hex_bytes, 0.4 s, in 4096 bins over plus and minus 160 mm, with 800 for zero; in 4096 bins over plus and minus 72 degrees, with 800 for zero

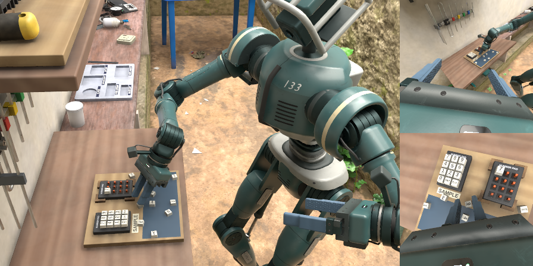R -155 841 816, -44 85 -30, -57 0 82, 26. L 201 543 498, -84 30 46, 55 44 71, 110. Base. Camera 900, 2 60 80, 100 -3 0

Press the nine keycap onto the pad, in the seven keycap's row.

79A8028A68038017F8C31800800800800800800000800800800
